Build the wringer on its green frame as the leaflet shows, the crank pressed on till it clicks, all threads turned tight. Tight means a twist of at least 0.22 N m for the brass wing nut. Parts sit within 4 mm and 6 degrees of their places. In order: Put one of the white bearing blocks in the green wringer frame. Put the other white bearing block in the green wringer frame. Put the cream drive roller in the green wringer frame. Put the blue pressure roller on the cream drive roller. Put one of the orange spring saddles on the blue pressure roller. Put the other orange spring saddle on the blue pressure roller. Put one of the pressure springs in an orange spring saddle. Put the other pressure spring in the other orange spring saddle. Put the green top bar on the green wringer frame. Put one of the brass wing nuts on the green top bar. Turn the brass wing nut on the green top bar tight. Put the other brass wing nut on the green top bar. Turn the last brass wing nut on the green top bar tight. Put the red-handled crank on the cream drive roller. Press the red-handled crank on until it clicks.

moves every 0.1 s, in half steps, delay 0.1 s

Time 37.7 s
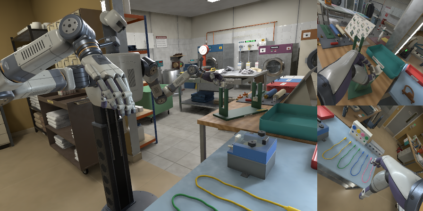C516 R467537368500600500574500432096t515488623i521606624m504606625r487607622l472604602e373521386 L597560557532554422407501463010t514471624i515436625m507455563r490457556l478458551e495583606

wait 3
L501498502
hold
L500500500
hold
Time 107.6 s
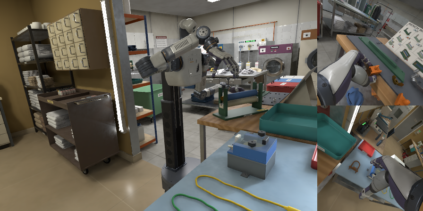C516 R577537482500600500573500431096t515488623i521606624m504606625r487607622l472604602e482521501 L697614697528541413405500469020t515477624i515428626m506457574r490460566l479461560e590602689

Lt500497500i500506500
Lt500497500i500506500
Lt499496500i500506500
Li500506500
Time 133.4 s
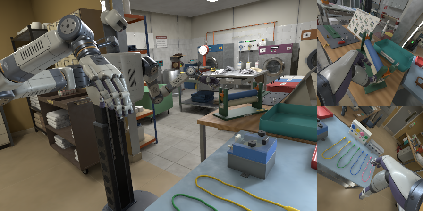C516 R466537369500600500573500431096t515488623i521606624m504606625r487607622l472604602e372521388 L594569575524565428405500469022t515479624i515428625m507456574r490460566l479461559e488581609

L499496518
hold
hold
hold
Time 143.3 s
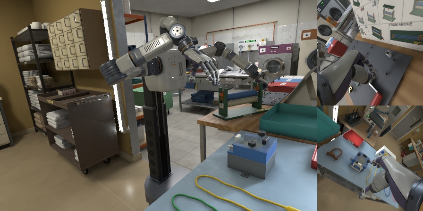C516 R542537444500600500574500432096t515488623i521606624m504606625r487607622l472604602e447521462 L702598625500600501404500474005t515467624i516439625m507455563r490458556l478459551e627505667

hold
hold
hold
hold
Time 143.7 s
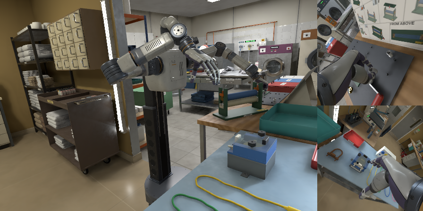C516 R543536446500600500574500432096t515488623i521606624m504606625r487607622l472604602e448521463 L703599627500600500404500474005t515467624i516439625m507455563r490458556l478458551e627505667

hold
hold
hold
L486460482t503484495r500499500
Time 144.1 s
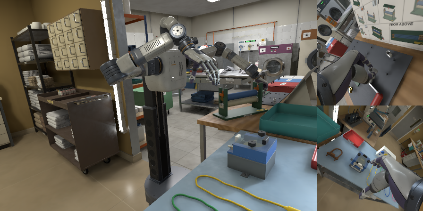C516 R543537445500600500574500432096t515488623i521606624m504606625r487607622l472604602e448521463 L703598626500600500404500474005t515467624i516439625m507455563r490458556l478458551e627505667

L473420463500498500500
L465394453
L465396455502498501500
L467398456502498501500
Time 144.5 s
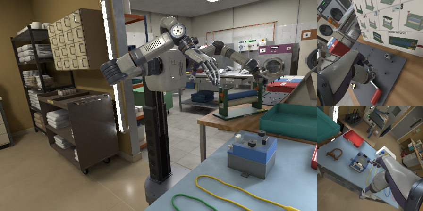C516 R542537445500600500574500432096t515488623i521606624m504606625r487607622l472604602e448521463 L699586621500600500404500473005t517467624i516439625m507455563r490457556l478458551e624501670

L469400456502496501500
L469400456
L467398456
L465404455500498500500
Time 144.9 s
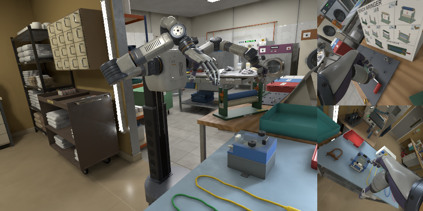C516 R543537445500600500574500432096t515488623i521606624m504606625r487607622l472604602e448521463 L692565612500600501404501471005t517467624i516439625m507455563r490457556l478458551e621493670

L464410451502496501500
L460436443
L453466435t500485495
L446498425500498500500
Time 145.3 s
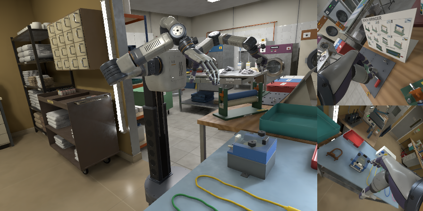C516 R542537445500600500574500432096t515488623i521606624m504606625r487607622l472604602e448521463 L685547602500600502405501469005t517467624i516439625m507455563r490457556l478458551e619482664

L439520419500498500500
L437536418
L444544424500498500500
L459558445
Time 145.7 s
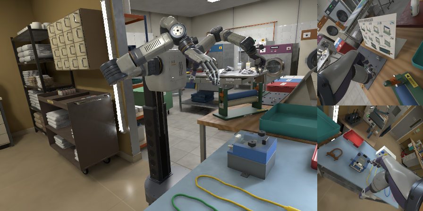C516 R542537445500600500574500432096t515488623i521606624m504606625r487607622l472604602e448521463 L673550586501600503405501468005t516467624i516439625m507455563r490457556l478458551e621475652

L476568468499498502500
L491548487e518520480
L499520498
hold
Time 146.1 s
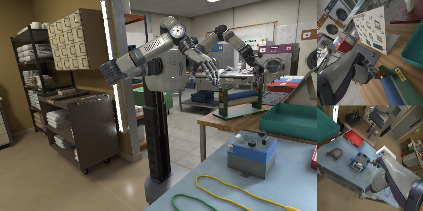C516 R542537445500600500574500432096t515488623i521606624m504606625r487607622l472604602e448521463 L667561578500600503406501467005t516467624i516439625m507455563r490457556l478458551e625476641

hold
hold
hold
L502506501494500500500
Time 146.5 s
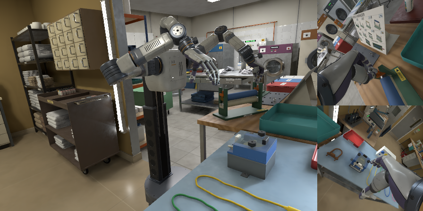C516 R542537445500600500574500432096t515488623i521606624m504606625r487607622l472604602e448521463 L667562578500600503406501467005t516467624i516439625m507455563r490457556l478458551e625477642

L499512502489502501500
L499514504491502502500
L499514502
L500516500
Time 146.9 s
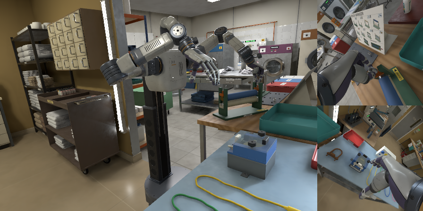C516 R543537445500600500574500432096t515488623i521606624m504606625r487607622l472604602e448521463 L667563578499600498405499468005t516467624i516439625m507455563r490457556l478458551e626479645

L499518498
L501518498
L500518500
L499512502
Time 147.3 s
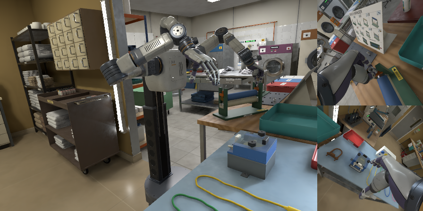C516 R542537445500600500574500432096t515488623i521606624m504606625r487607622l472604602e448521463 L667567578499600498405498468005t516467624i516439625m507455563r490457556l478458551e627480644

hold
L500500500
hold
hold
Lt501493498i501508498
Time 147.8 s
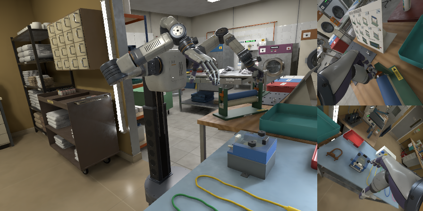C516 R542537445500600500574500432096t515488623i521606624m504606625r487607622l472604602e448521463 L667568578499600498405498468005t516467624i516439625m507455563r490457556l478458551e627480643

Lt500499500i500501500
Lt500502500i500498500
Lt500504500i500496500
Lt500507500i500494500m500500502r500501502l500501501
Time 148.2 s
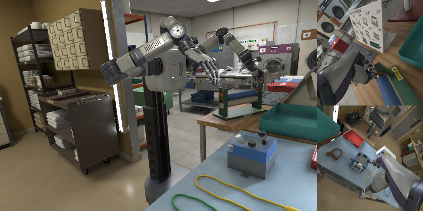C516 R542537445500600500574500432096t515488623i521606624m504606625r487607622l472604602e448521463 L667568578499600498405498468007t516468624i516437626m507455563r490457556l478458551e627480643

Lt499507500i499494500m500501506r500500504l501502505
Lt499504500i499497500r500501505l500501504
Lm500500506r500503505l500500504
L500494500m499500506r500503504l500501504
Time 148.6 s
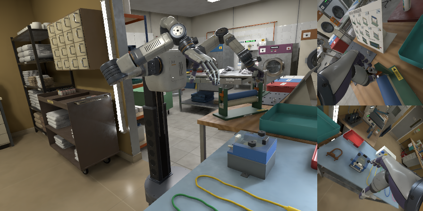C516 R542537445500600500574500432096t515488623i521606624m504606625r487607622l472604602e448521463 L667568578499600498405498468017t515475624i515431625m507456568r490457560l478460554e627480643

L500480500m500501504r500502503
L502462501m500500502r500500502l501501503
L503446505500502500500m500500501r500500502
L512446518502510501500
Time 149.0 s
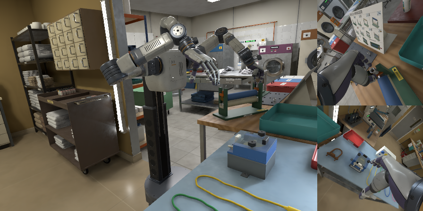C516 R543537445500600500574500432096t515488623i521606624m504606625r487607622l472604602e448521463 L667565578499600498405498468017t515475624i515431625m507457573r490460564l478461558e626479644

L522462539504522499500r500499501
L535488561504530499500
L538512573502536499500
L539530577502538501500
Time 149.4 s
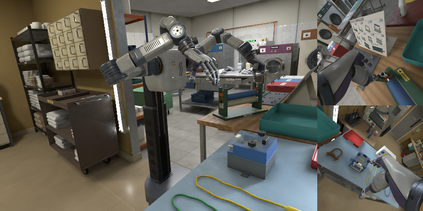C516 R542537445500600500574500432096t515488623i521606624m504606625r487607622l472604602e448521463 L671557585499600500402499480017t515475624i515431625m506457574r490460566l479461559e623481656

L537540577500538500500
L535540570501536498500
L527536559501532498500
L524530548500528500500e477574552
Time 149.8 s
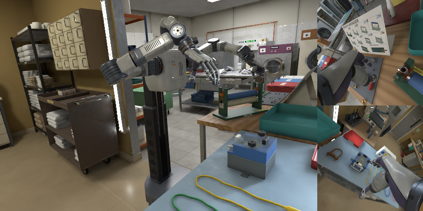C516 R543537445500600500574500432096t515488623i521606624m504606625r487607622l472604602e448521463 L679564601499600500400499506017t515475624i515431625m506457574r490459566l479461559e619498676

L526532549500528500500e473526536
L533536555500532500500e473484524
L541544555501534498500e482480512
L551548547501534498500
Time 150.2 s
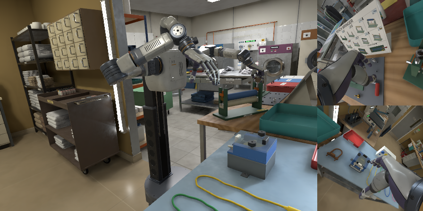C516 R542537445500600500574500432096t515488623i521606624m504606625r487607622l472604602e448521463 L684570611499600500404499527017t515475624i515431625m506457574r490459566l479461559e613507685

L562552530502534499500
L572554509502534501500
L578558495500532500500e532690467
L582560481500530500500
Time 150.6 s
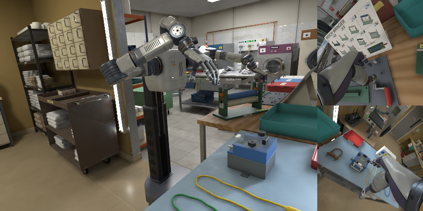C516 R542537445500600500574500432096t515488623i521606624m504606625r487607622l472604602e448521463 L696580617500600501413500549017t515475624i515431625m506457574r490459566l479461559e616518685

L583560471501528498500
L584560465502530499500
L573548468502526499500
L543526479502516499500
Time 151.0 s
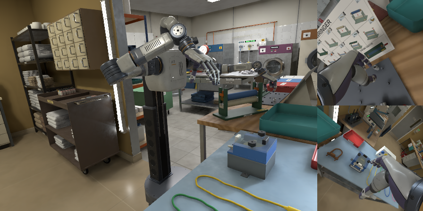C516 R543537445500600500574500432096t515488623i521606624m504606625r487607622l472604602e448521463 L713593613499600500424500566017t515475624i515431625m506457574r490459566l479461559e624550667

hold
L501498504
hold
L500500500t500503500i500497500
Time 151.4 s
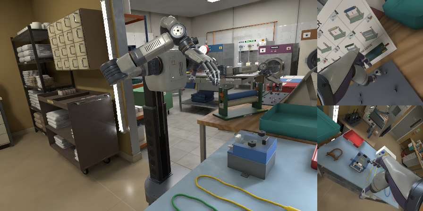C516 R542537445500600500574500432096t515488623i521606624m504606625r487607622l472604602e448521463 L718596610500600501429499571017t515475624i515431625m506457574r490459566l479461559e627552658

L502516499
L504536501498500499500
L504546501
L502542501
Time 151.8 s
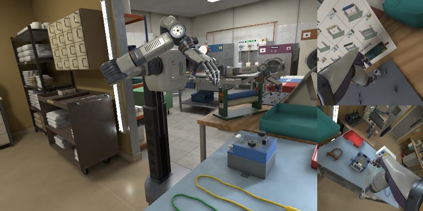C516 R542537445500600500574500432096t515488623i521606624m504606625r487607622l472604602e448521463 L719599610500600500429500571021t515478624i515428625m506456574r490459566l479461559e627554657

L501534498
L500530500501500498500
L500518500
hold
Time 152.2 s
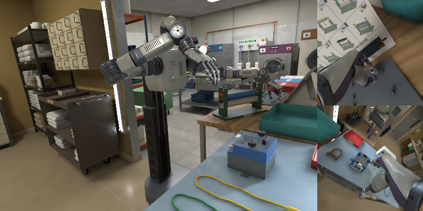C516 R543537445500600500574500432096t515488623i521606624m504606625r487607622l472604602e448521463 L719607610500600500429500571021t515478624i515428626m506456574r490459566l479461559e627556656

hold
Lt500496500i500504500
Lt500495500i500505500
Lt500495500i500505500
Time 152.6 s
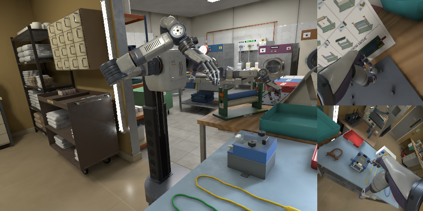C516 R542537445500600500574500432096t515488623i521606624m504606625r487607622l472604602e448521463 L719608611501600500429501571019t515477624i515430626m506456574r490459566l479461559e626557656

Lt500496500i500505500
Lt500496500i500505500
Li500506500
Lt500496500i500506500
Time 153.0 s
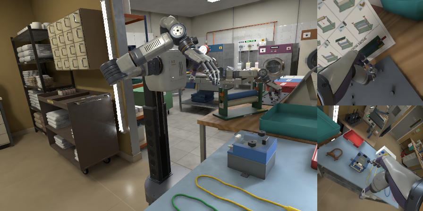C516 R542537445500600500574500432096t515488623i521606624m504606625r487607622l472604602e448521463 L719608611501600500429501571010t515471624i516436626m506456574r490459566l479461559e626557656

Li500506500
Lt500499500i500503499
Lt500494498i501507497m500500499r500500499l500500499
Lt501488496i502512495m500500497r500500497l500500497
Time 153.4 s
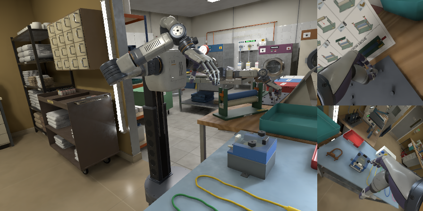C516 R542537445500600500574500432096t515488623i521606624m504606625r487607622l472604602e448521463 L719608611501600500429501571008t515471625i515439626m506456574r490459566l479461559e626557656

Lt501484495i502514495
Lm500500497r500500497
L500490500t501495499i501504499m500500497r500500497l501499498
L500476500t499507503i498493503m500500503r500500502l501500502
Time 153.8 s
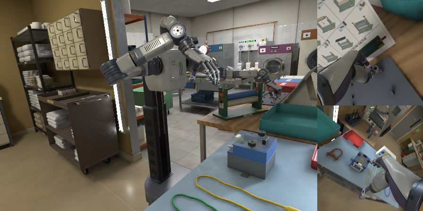C516 R542537445500600500574500432096t515488623i521606624m504606625r487607622l472604602e448521463 L719608611501600500429501571000t516460622i517449622m506456570r490460562l479461556e626557656

L500458500t499503503i499496503r500500504l500501504
L500446500t499500502m500500504l500501504
L500454500t500496501i500503501
Lt500494500i500504500
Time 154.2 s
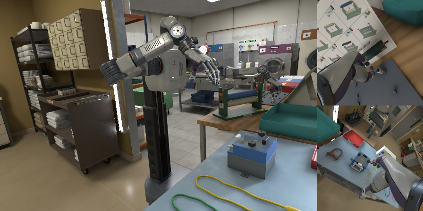C516 R542537445500600500574500432096t515488623i521606624m504606625r487607622l472604602e448521463 L719599611501600500429501571000t515463625i516445626m506456574r490460565l479461560e627554657

L500498500
Lt501492497i502508497m500500499l500500499
Lt502486495i503514495m500500497r500500497l500500497
Lt502482493i503518493l501500497
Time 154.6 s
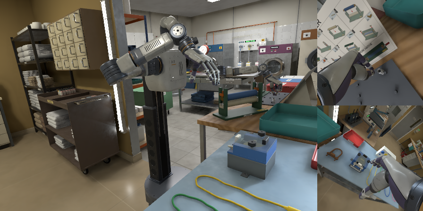C516 R543537445500600500574500432096t515488623i521606624m504606625r487607622l472604602e448521463 L719598611501600500429501571000t515459624i517448625m506456573r490460566l479461559e627553658

Lt502486494i502514494l501500499
Lt500501498i499501498m500500501r500500501
Lt500517500i497483500m500500503r500500502l500500502
Lt499522501i498478501
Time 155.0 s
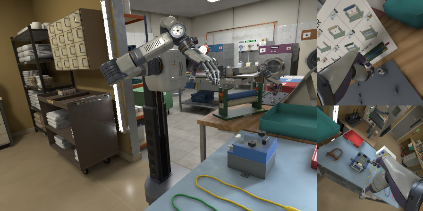C516 R542537445500600500574500432096t515488623i521606624m504606625r487607622l472604602e448521463 L719598611501600500429501571000t515460623i518448625m506456572r490460564l479461557e627553658

Lt500518501i498481501r500500502
Li498491500l500500501
hold
hold
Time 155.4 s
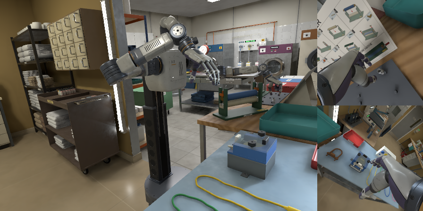C516 R542537445500600500574500432096t515488623i521606624m504606625r487607622l472604602e448521463 L719598611501600500429501571022t515479624i515427626m506456574r490460566l479461559e627553658

Lt500499500i500501499
Lt500499500
L497508497
L488520492
L484532489499500502500
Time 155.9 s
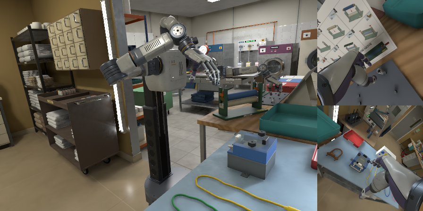C516 R542537445500600500574500432096t515488623i521606624m504606625r487607622l472604602e448521463 L719599610501600500429501571021t515479624i515428625m506456574r490460566l479461560e627554658

L488534492
L495532495
L499530498
L500524500
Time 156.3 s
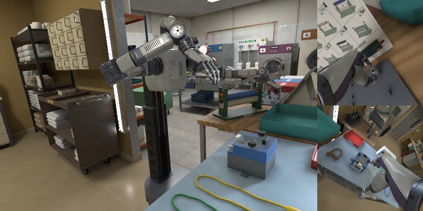C516 R542537445500600500574500432096t515488623i521606624m504606625r487607622l472604602e448521463 L716605609500600500429500571021t515479624i515428625m506456574r490460566l479461560e626556658

L499514502
hold
hold
hold
L501498498t500496500i500503500
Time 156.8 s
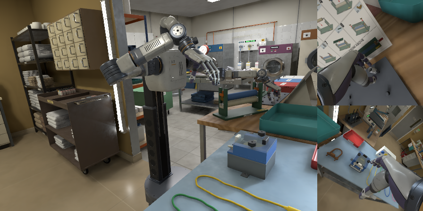C516 R542537445500600500574500432096t515488623i521606624m504606625r487607622l472604602e448521463 L716608609500600500429500571021t515479624i515428625m506456574r490460566l479461560e625557657

L499498496
L499500496t500496500
Lt500496500i500503500
hold
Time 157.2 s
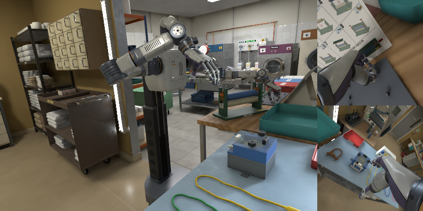C516 R542537445500600500574500432096t515488623i521606624m504606625r487607622l472604602e448521463 L716608608500600500429500571016t515475624i515431625m506456574r490460566l479461560e625557657

Lt500496500i500503500
Lt500496500i500503500
hold
Lt500497500i500503500
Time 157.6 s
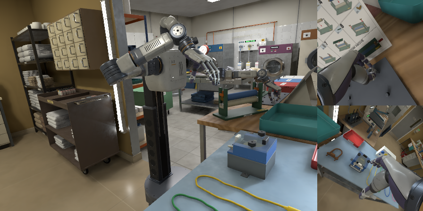C516 R542537445500600500574500432096t515488623i521606624m504606625r487607622l472604602e448521463 L716608608500600500429500571010t515470624i516434625m506456574r490460566l479461560e625558657

Lt500497500i500503500
Lt500496500
L500498500t500498499
L500492500t500492498i501507498m500500498r500500498l500499498
L500486500t501487496i502513496m500500497r500500497l501500497
